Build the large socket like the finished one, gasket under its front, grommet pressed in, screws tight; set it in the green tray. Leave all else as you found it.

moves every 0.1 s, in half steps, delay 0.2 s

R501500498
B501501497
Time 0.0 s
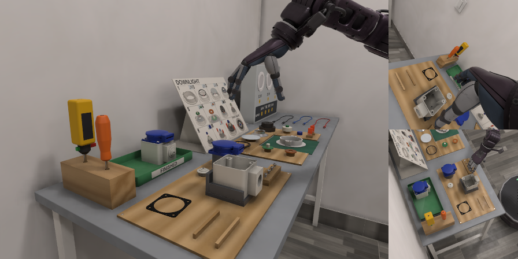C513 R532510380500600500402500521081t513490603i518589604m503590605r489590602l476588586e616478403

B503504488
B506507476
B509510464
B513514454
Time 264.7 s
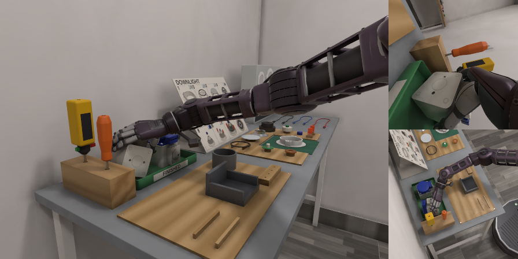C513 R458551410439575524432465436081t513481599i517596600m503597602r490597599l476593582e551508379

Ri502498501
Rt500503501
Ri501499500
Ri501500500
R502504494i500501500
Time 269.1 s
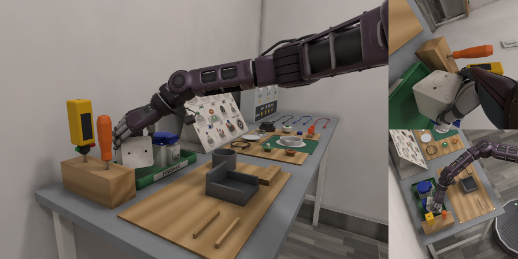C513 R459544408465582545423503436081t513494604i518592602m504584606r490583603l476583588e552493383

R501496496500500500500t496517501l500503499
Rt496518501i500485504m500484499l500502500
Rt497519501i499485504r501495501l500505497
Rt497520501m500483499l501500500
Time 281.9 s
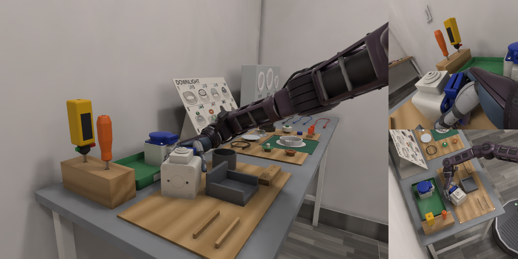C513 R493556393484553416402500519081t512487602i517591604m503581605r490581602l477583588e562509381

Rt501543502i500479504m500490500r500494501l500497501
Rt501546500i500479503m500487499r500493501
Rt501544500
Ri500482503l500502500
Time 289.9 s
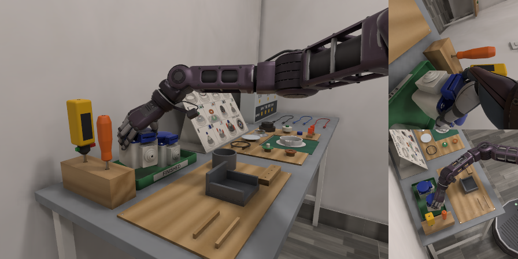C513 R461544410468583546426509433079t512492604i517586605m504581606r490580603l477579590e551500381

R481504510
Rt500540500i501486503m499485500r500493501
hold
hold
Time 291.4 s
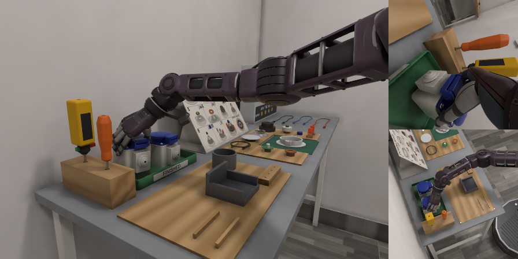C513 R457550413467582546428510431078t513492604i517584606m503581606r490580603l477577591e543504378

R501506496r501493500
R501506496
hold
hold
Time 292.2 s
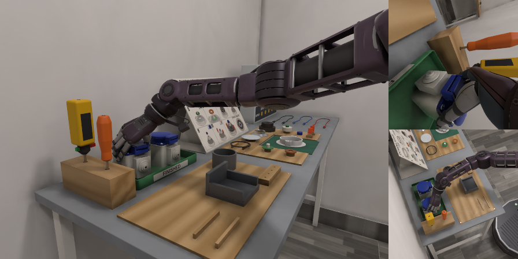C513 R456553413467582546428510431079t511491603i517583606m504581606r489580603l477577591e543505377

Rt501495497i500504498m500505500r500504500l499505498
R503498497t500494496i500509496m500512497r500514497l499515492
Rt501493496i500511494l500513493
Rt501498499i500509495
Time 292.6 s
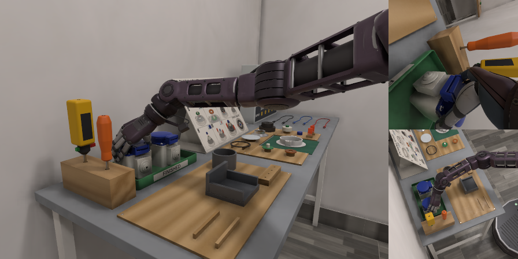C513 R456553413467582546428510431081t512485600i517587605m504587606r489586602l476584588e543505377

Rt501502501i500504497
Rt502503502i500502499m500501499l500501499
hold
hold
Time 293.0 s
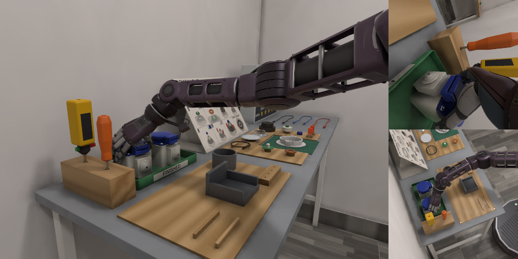C513 R457553413467582546428510431081t513484600i517592603m504594603r489595600l476592583e543505377

R506476491t499500500
R510452485t498500500
R517438479498502499500
R524440477498504499500
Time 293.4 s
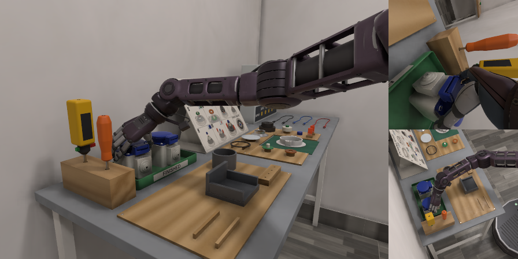C513 R457549412467582546428510431081t513485601i517592603m504595603r489595600l476592582e546503379

R537438472494510500500
R552438467491518501500e574458525
R564438463489522500500
R566440464487524499500
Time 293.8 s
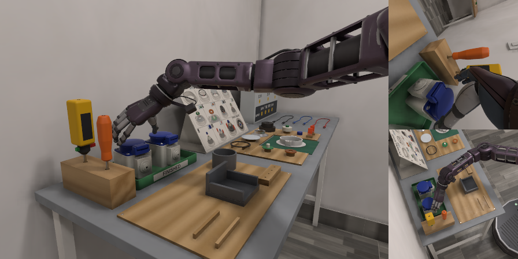C513 R464537407470584546423508436081t513485601i517592603m504595603r489595600l476592582e557497383

R558450467489520500500
R545460475492516499500
R526478484494510500500
hold
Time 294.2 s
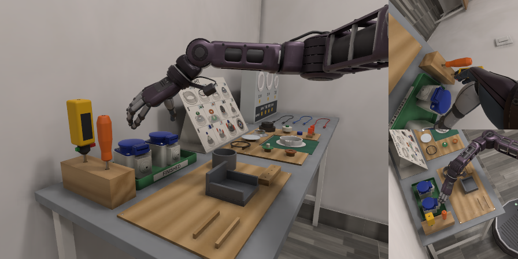C513 R476527401477587544415504447081t513485601i517592603m504595603r489595600l476592582e570490385

hold
hold
hold
hold
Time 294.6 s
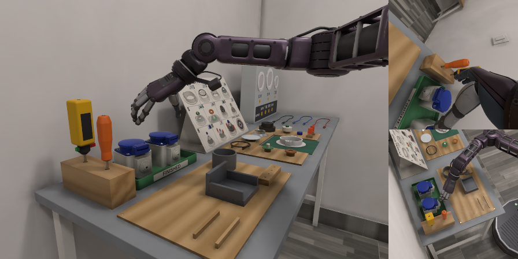C513 R477526400477588543414503449081t513485601i517592603m504595603r489595600l476592582e571489385

hold
hold
hold
hold
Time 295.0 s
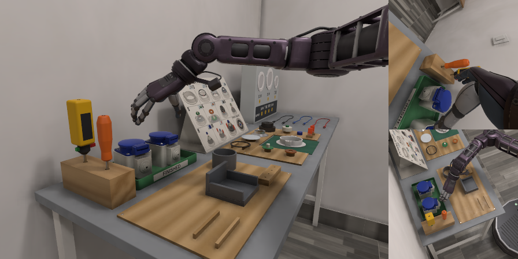C513 R477526400477588543414503449081t513485601i517592603m504595603r489595600l476592582e571489385

hold
hold
hold
hold
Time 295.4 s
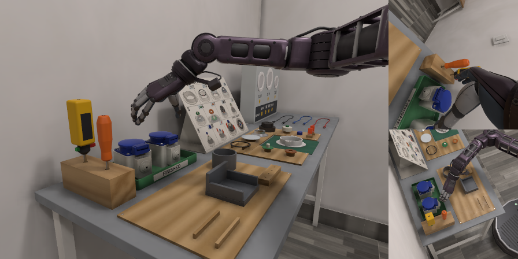C513 R477526400477588543414503449081t513485601i517592603m504595603r489595600l476592582e571489385

done
